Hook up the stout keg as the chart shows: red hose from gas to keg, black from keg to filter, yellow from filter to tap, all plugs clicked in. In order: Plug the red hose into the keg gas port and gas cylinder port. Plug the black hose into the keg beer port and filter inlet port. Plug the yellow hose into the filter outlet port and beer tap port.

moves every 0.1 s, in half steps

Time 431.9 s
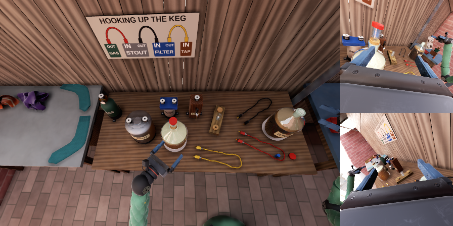C563 R671674334419507558558528577110e721769224 L494693300565507575575483436110e446766159

R501498497 L501498497
R501496497 B500503498
B499510493
B497520486
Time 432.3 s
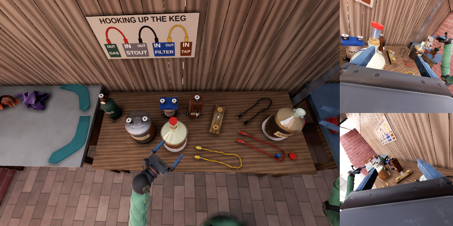C563 R672675332420507560559529576110e720769223 L495693301566507574574483435110e444766160

L494498496 B496530480
B495539474
B494546469
B494554464
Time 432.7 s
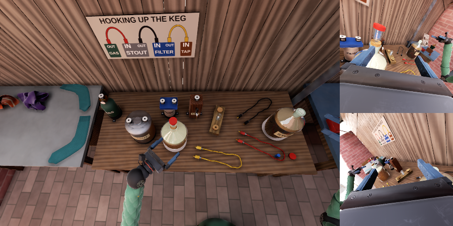C563 R670674320425507566565528570110e711768208 L491693304573507568568483429110e431766167

B494558462
B493561459
B493563457
B493563458
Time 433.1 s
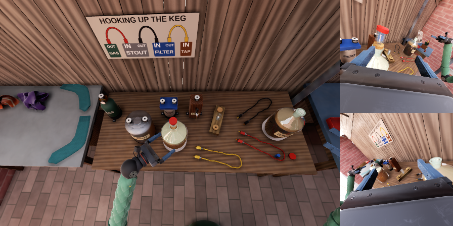C563 R667674303434507575573528562110e694769187 L487693310581507559559482421110e411766182

B493562459
B493557462
B494550467
B495543471
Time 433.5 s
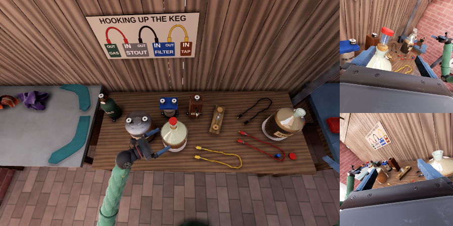C563 R661674288443508582580528553110e675769170 L484693315587507549550482415110e394766196

B495536475
B496526483
B498516490
hold
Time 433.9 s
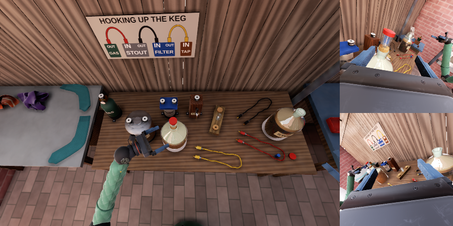C563 R659674283447507584582528549110e665769162 L483693317589507546546482413110e386765205

hold
hold
hold
hold
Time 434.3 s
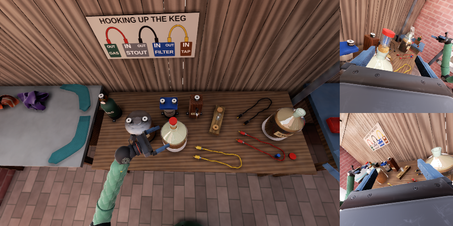C563 R660674282447507584582528549110e665769162 L483693317589507545546483413110e385766205

hold
hold
hold
R498500501492500507460 L504486499501500504460
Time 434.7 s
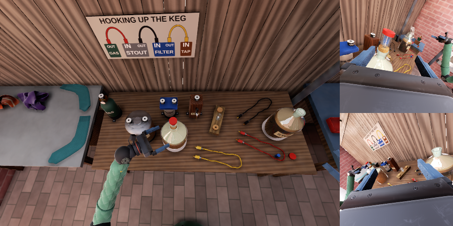C563 R659674283447508584582529549110e665769162 L483693317589507545546483413110e385766205

R495506504481500516460 L508470499504498509460
R487516516467502526460 L520452501507498519460
R479528528459504532460 L536438503510498526500
R475540538452504537470e502488527 L552434505512498530460
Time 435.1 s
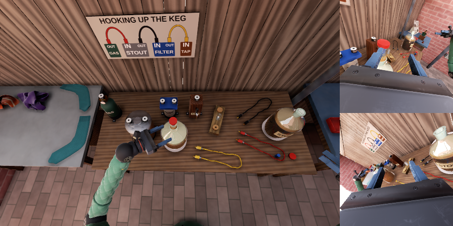C563 R656680288446518582574557536057e668766163 L490683318586518548549496413060e382756215

R471548546451506539500e495492535 L559438508513498532476
R463550554449510540500e492492540 L568442509513500533500
R462554554448512536500e489492543 L573450509514500535500
R460554555450514535500e482492546 L577460510514502535500
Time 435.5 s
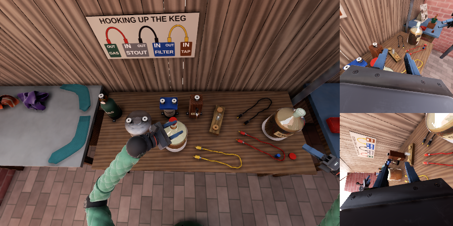C563 R648692300444533576554584503046e667764171 L505672321579535551548517414046e385740237

R460556557450516535500e476494548 L579468509512502536500e563442593
R459558560451516533500e473496552 L580476511512502534500
R458562560449518534500e470496555 L584482511512504536500
R458562560448522532500e465496557 L584492511512504536500
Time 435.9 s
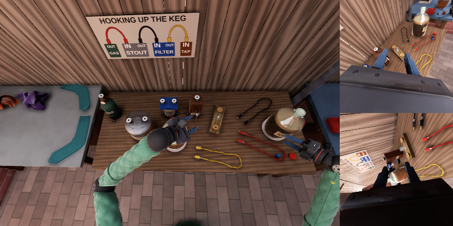C563 R640704312443545569531589468046e661763181 L521668324570548552540534415046e399727256

R458562560449524529500 L582498512512506534500
R459562558451524528500 L581508513510506535500
R460564557451524528500 L580514511508506536500
R460566557450528527500 L580522511508506536500
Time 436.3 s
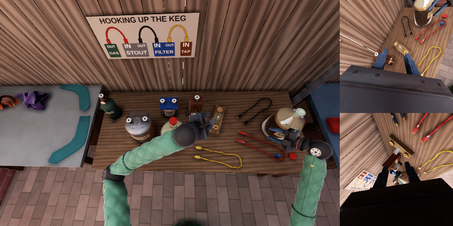C563 R630721327443558558499570429046e653762192 L542671328556563554522551417046e414715269

R460568557450530525500e449496560 L578530512510508535500
R463568552451530522500e448496558 L572538512507508534500
R462572550451530522500e448492553 L570546513507508534500
R467574546450532520500e452490547 L565552511506508532500
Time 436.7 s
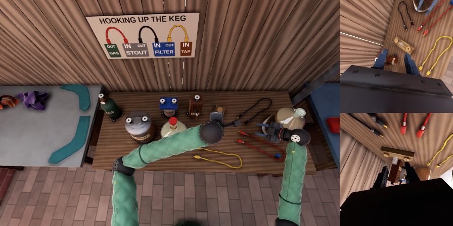C563 R622738339444568547471536412046e643762203 L558681331541573555502559419046e430707277

R468580539451534518500e453492545 L558558509504508531500
R478574526458532513500e460496534 L540556508504508526500
R485568517465526510500 L525546503504506520500
R490550508475518508500 L513532499502502510500
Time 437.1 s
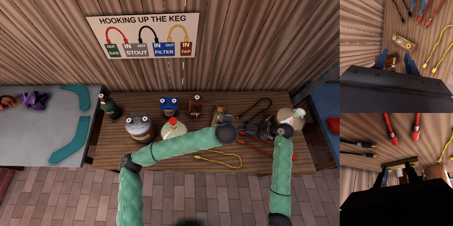C563 R618754345445575536450505414046e635762209 L566693333530578555488560421046e439705280

R496534501484512504500 L506518498500502504500
R499516498 L499508498
hold
R497496499500502500500
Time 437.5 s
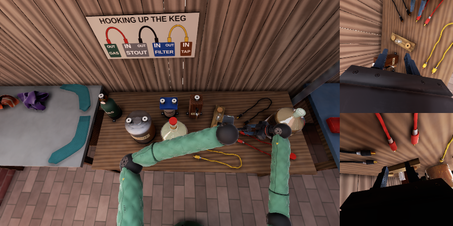C563 R618758345446577535446500416046e633762209 L567695333529579555486560421046e439705280

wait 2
L499496498
hold
R499494496 L499494496
L497492497
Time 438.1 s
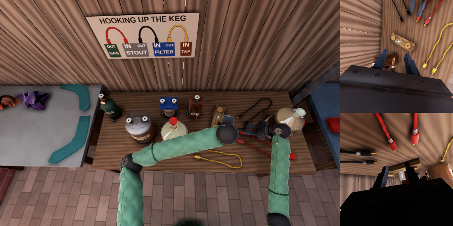C563 R618758345446577535445500416046e633762209 L567695333529579554487560421046e440705280

R497494497 L497494497
hold
hold
L499496498
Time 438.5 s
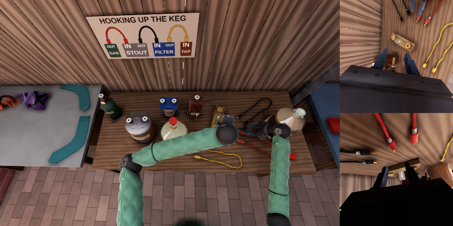C563 R618758345446577535445500416046e633762209 L567695333529579554487560421046e439705280

R499504498
R502520499
R504540499
R502554499
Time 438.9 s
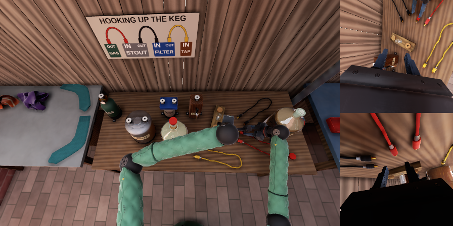C563 R618764345446577535446500416046e633763208 L567694333529579555487560421046e439705280

R501558497
R499552498e486510497
R499540498e486506502
R499522498e490500506
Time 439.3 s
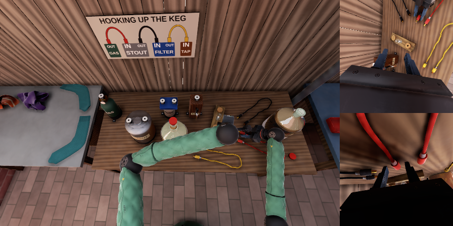C563 R618775345446576535446500416046e631767205 L567694333529579554487560421046e439705280

R499510498500500500460
R497502499500500500460
R497498499502500499460
R499496498502500499460
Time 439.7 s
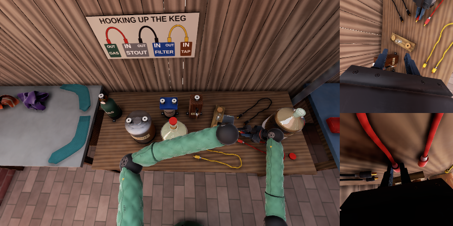C563 R618776345446576535446500416018e631767205 L567694333529579554487560421046e439705280

hold
hold
R499490498504500499500 L499498498501500502500
R499474496511500496500 L502500499500502506500
R497454486522500491500 L507504501501504513500
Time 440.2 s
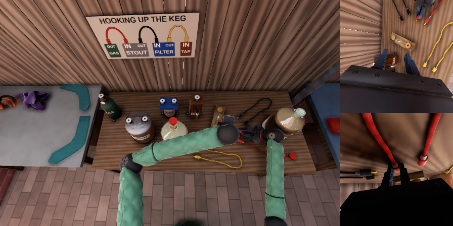C563 R618774345447576538446504416018e631768204 L567695333528579554485560421046e440704281

R494432468533500485500 L519512505502506521500
R490418448538500482500 L535522505502508527500
R485414431540498482500e507540432 L548530507500508532500
R477420421538498482500 L557540507499510535500
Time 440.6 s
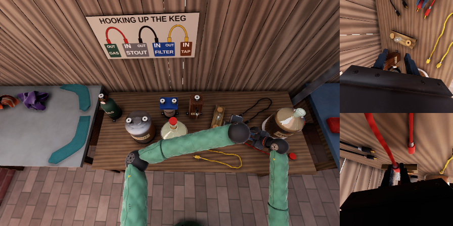C563 R616758335456569558448533421018e634776190 L574700335515583554469556423046e450699284

R470432415533500485500 L561546506500512537500
R464444411529500486500 L564552502500512537500e588460510
R458456407527500487500 L565558500497510536500e591456506
R453468405523500488500 L564562498496510534500
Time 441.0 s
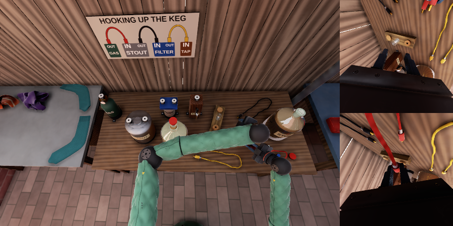C563 R610747318463560571453554430018e635784172 L587710336498585553451545425046e469690286

R448482404520500490500 L565568491496512534500e605480494
R445496408516500491500 L562574488495512535500e604470490
R445508412512500493500 L553574487494510533500
R442518416509500494500 L550582484493510531500
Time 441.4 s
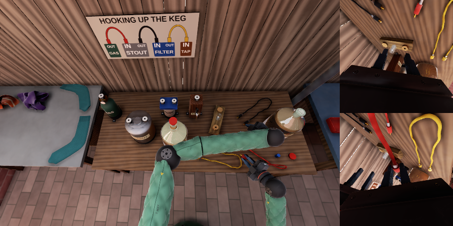C563 R598745295468551580457567440018e630792152 L602729335477584550434524429046e490684284

R445524423506500498500 L543590483493510531500
R450528434504500499500 L534594484494510528500
R462524453e479510448 L520586485494508522500
R473518470 L511574489496506517500
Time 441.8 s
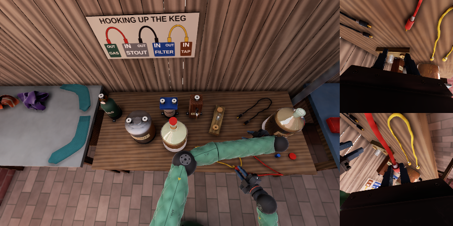C563 R588751281469549582458570442018e623796135 L610750331463580547426505433046e508690278

R486508486 L502552495498504512500
R493502494 L499532496498502505500
hold
L499500496500500500500
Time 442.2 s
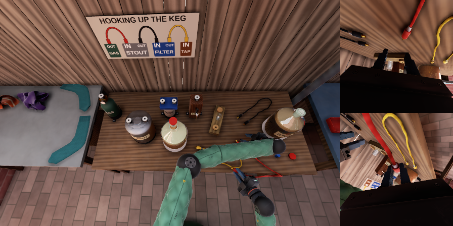C563 R586753279469549581458570442018e622797133 L611758331459578547425500434046e511693276

hold
hold
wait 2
L497496499
R497498499 L496496500
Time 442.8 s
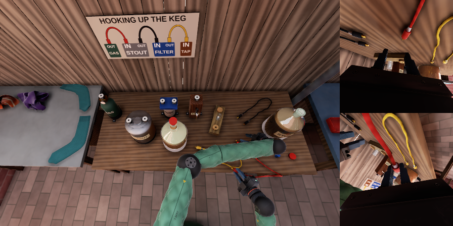C563 R586752279469549581458570442018e622797133 L611758331459578547425500434046e512693276

hold
hold
hold
L493504488500502500500
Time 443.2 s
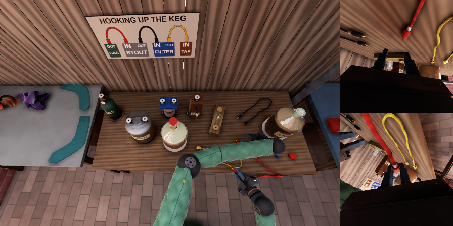C563 R586753279469549581458570442018e622797133 L611758331459578547424500434046e511693276

L489516478500504500500e492526497
L487534479500506500500
L487548484
L490558491503502501500
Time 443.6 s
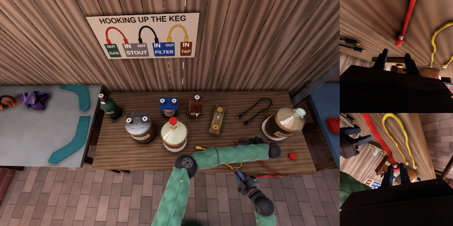C563 R586753279469549581458570442018e622797133 L608767327461578548422500437046e508698277

L496560495
L497540499500500500500
L497524499499500498460
L497506499499500498460
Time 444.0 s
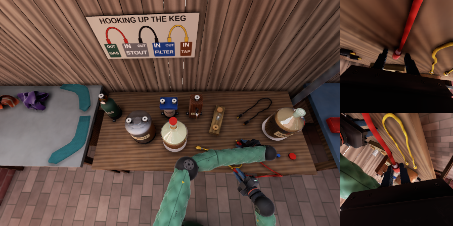C563 R586753279469549581458570442018e622797133 L608776327461578549422500437038e509703275

L497498499500500500460
L497496499500500500473
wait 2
R497496499501500497500 L497492499
R500494500501500493500 L498476501503496492500
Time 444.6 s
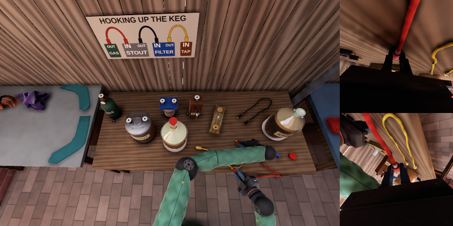C563 R586753279469549581459570442018e622797133 L608776327461578549422500437019e509703275

R502490499502498488500 L498454501508490482500
R504476500503494481500 L497424503512482471500
R508460503503492475500 L497398508515478464500e460482518
R515448505503492471500 L494384513514476460500e456482518
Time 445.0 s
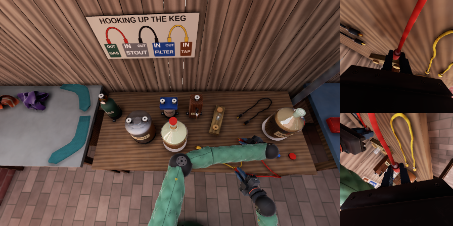C563 R587749280472551582469575442018e628794138 L608763328469580551430517430019e500698279

R518438508504490466500 L493380516513474458500e455480516
R522432511502488462500 L490378519512472456500e457480515
R527424513503488460500 L489378520512472454500e456484514
R528422515503488460500 L487382520510474455500
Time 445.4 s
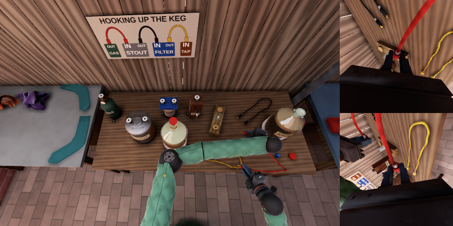C563 R593734282481556581498582443018e644785152 L607735332487583555459546421019e489694283

R530416516502486458500 L485378521509472453500
R531416518500486457500e581420584 L485386521507472452500
R534416521499486455500 L483394522504472451500
R538412524498484453500 L482396525502470447500
